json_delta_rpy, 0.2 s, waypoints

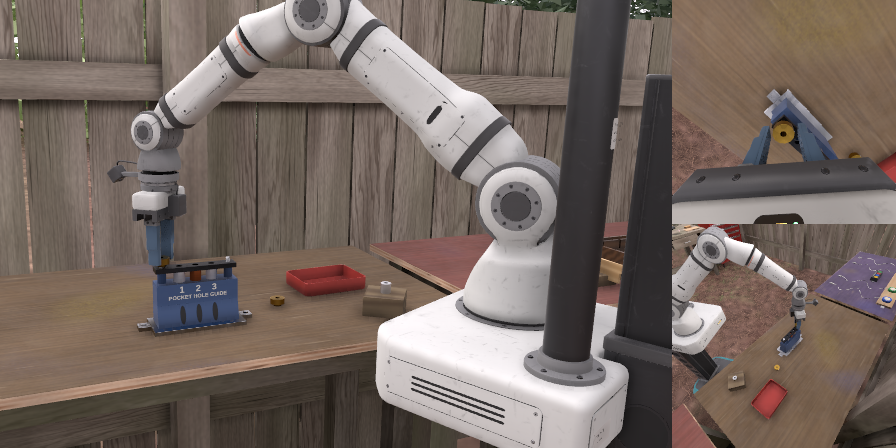R 666 170 136, -1 0 -100, 46 -89 -1, 37. Base. Camera -349 886 469, 63 -75 -21, -76 -65 3

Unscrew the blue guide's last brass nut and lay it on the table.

{"arm": {"position": {"x": -0.2, "y": 0.2, "z": -0.5}, "rotation": {"roll": -0.1, "pitch": -0.1, "yaw": 0.1}, "grip": 0.15}}
